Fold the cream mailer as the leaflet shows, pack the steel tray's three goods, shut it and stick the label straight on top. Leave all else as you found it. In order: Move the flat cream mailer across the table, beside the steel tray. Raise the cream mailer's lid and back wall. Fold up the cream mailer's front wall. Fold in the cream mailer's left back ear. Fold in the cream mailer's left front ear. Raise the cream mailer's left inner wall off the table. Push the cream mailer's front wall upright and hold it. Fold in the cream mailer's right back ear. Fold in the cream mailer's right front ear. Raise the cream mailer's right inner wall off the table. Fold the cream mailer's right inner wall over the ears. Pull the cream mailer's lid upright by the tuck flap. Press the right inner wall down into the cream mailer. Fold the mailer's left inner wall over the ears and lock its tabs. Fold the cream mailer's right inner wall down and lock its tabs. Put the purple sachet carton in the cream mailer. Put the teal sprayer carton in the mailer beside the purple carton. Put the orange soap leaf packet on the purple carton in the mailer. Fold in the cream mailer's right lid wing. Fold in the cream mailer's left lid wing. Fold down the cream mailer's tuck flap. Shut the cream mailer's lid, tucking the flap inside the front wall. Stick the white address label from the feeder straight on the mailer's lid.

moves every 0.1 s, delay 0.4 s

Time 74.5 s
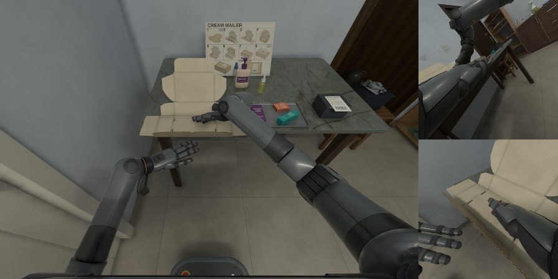C550 R494637375461582458456523587029t558603574i533643597m506653601r478644598e570597296 L471652345540587529430550449028t557397574i533358596m506347601r478359601e427622233 E500550

Rr502479517 L463467507477486493500
L463466508477486493500
L465465511478486493500e487494524
L467466515478486493500
L473472523479487490500
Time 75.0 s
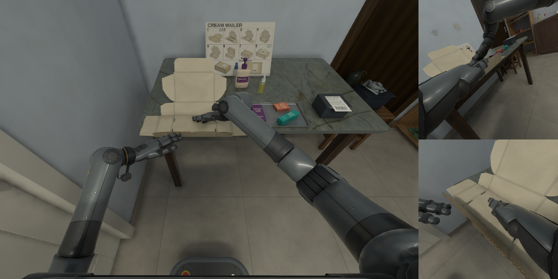C550 R494637375461582459456523587029t558603574i533643597m506653601r478643598e570597296 L454637345547588508449534421028t557397574i533358596m506347601r478359601e421621237 E500550

Rr502480517 L482482534482487487500
L490492544484486484500
L497499551486486483500
Rr502480517 L500502556487486482500
L500503558487485482500
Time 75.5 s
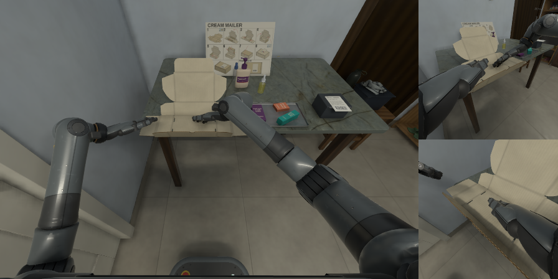C549 R494637375461582459456523587029t558603574i533643597m506653601r478643598e570597296 L440621352561579490473509404028t557397574i533358596m506347601r478359601e415617249 E500550

L500503558487485482500
L500503556487485482500
Rr502480516 L502509548491488487500
L506521537496494495500
L508528526
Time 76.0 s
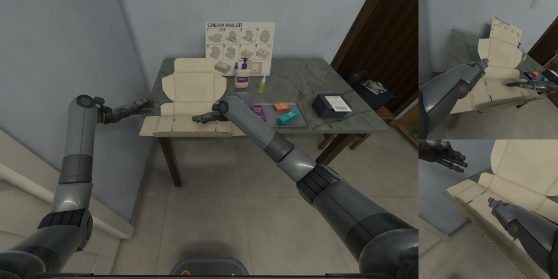C550 R494637375461582458456523587029t558603574i533643597m506653601r478644597e570598296 L439618383588546492500484401028t557397574i533358596m506347601r478359601e420607278 E500550

L509527520
L510521514
L512512508
Rr502480517 L510505499
L506501489500499500500
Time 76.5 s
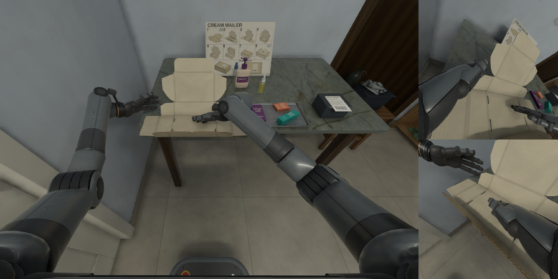C550 R494637375461582458456523587029t558603574i533643597m506653601r478644597e570597296 L441625400594534497506475404028t557397574i533358596m506347601r478358601e424597292 E500550

L502500480
Rr502481517 L502499477
L504497477
L507495477
Rr502481516 L511494478
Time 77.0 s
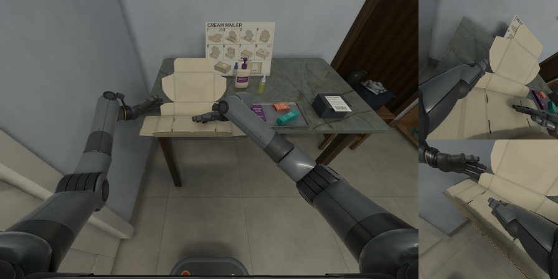C550 R494637375461582458456523587029t558603574i533643597m506653601r478644597e570597296 L446628399594535499508475403028t557397574i533358596m506347601r478358601e426598292 E500550

L515494481m500501501
L519496485
L523498489
L526500494m500502502
L527501500e503502496
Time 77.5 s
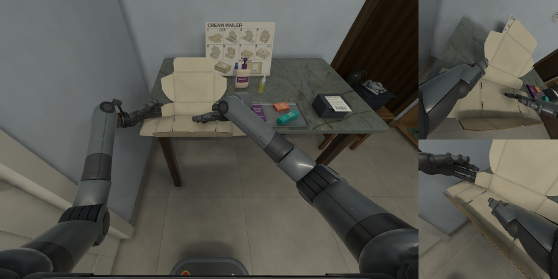C549 R494637375461582458456523587029t558603574i533643597m506653601r478644597e570597296 L450625386594535499509475403028t557397574i533358596m506346600r478358601e427611276 E500550

L527503506e500499501
L525505512m500501502
L523507517m500501502
L520509520m500501501
L514508518m500500499e500493514
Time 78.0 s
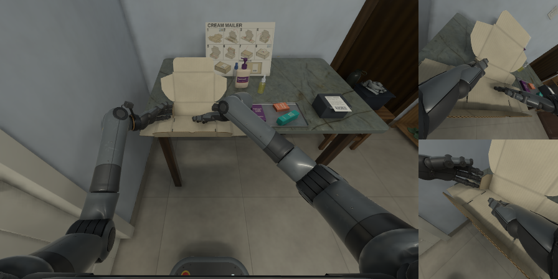C549 R494637375461582458456523587029t558603574i533643597m506653601r478644597e570598296 L463623381594535499508475403028t557397574i533358596m506347601r478358601e431616270 E500550

L505505510m500500499
L495499498m500499500
L485492487m500501501
Rr502481515 L475491485m500501501
L468495491
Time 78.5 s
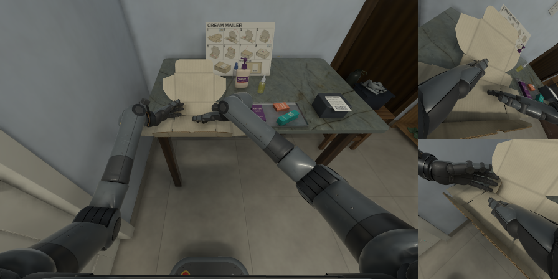C550 R494637375461582458456523587029t558603574i533643597m506653601r478644597e570597296 L473626389594534498508475403028t557397574i533358596m506348602r478358600e433613276 E500550

L466497494m500499499
Rr502480517 L468495493
Rr502481516 L470491489
L472487484r500501500
L479489485
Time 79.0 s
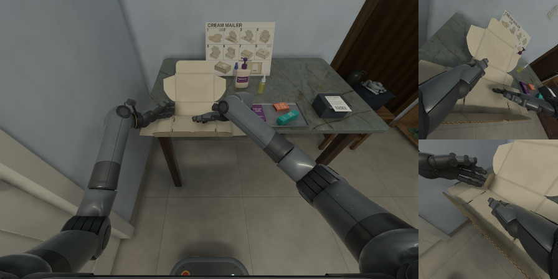C549 R494637375461582458456523587029t558603574i533643597m506653601r478644597e570597296 L461622383594534499508475403027t557397574i533358596m506348603r478358600e428614271 E500550

Rr502481517 L491496494
L498501501r499495494
Rr502480518
Rr502480517
hold
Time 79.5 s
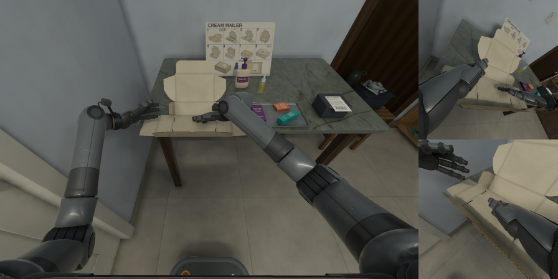C549 R494637375461582458456523587029t558603574i533643597m506653601r478644597e570597296 L448616375594534499508475403028t557397574i533358596m506347602r479361604e421615266 E500550

L498501499500501500500
L489499482503504501500
Rr502481516 L479497464506508503500
L476496456507509503500
R501516494 L479498456507509502500
L491504458507509499500
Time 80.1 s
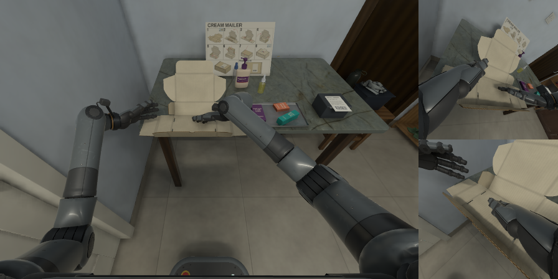C550 R494637375461582458456523587029t558603574i533643597m506653601r478644598e570597296 L447616374594535498506476403028t557397574i533358596m506347602r478359601e419615263 E500550

L503509459507508496500
L510514461506507494500
L512518466506506493500
L511524480504506495500
L509529494501505498500e510503498
